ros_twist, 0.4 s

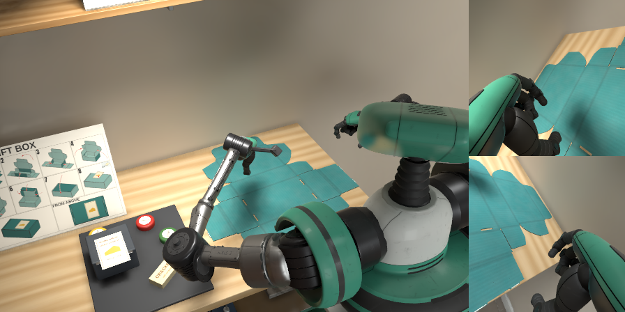R 555 -273 988, 14 7 -99, 80 57 16, 41, tips 14 9 118, 15 85 118, 6 44 75, -10 40 66, -21 39 60. L 570 88 1006, 16 -6 -99, -82 55 -17, 28, tips 15 -17 119, 16 -76 118, 6 -43 73, -10 -40 65, -21 -39 58. Base. Camera -448 554 1912, 73 -30 -61, -41 -91 -4

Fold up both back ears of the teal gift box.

right_twist: {linear: {x: 0.141, y: 0.148, z: -0.064}, angular: {x: 0.03, y: -0.18, z: 0.59}}
right_gripper: {position: 0.042}
right_thumb: {thumb_x: 0.000, thumb_y: 0.000, thumb_z: 0.000}
right_index: {index_x: 0.000, index_y: 0.000, index_z: 0.000}
right_middle: {middle_x: 0.000, middle_y: 0.000, middle_z: 0.000}
right_ring: {ring_x: 0.000, ring_y: 0.000, ring_z: 0.000}
right_little: {little_x: 0.000, little_y: 0.000, little_z: 0.000}
left_twist: {linear: {x: 0.102, y: 0.116, z: -0.081}, angular: {x: -0.01, y: -0.17, z: -0.57}}
left_gripper: {position: 0.042}
left_thumb: {thumb_x: 0.002, thumb_y: 0.005, thumb_z: -0.005}
left_index: {index_x: 0.001, index_y: -0.008, index_z: 0.000}
left_middle: {middle_x: 0.000, middle_y: 0.000, middle_z: 0.000}
left_ring: {ring_x: 0.000, ring_y: 0.000, ring_z: 0.000}
left_little: {little_x: 0.000, little_y: 0.000, little_z: 0.000}
cmd_vel: {linear: {x: 0.000, y: 0.000}, angular: {z: 0.000}}
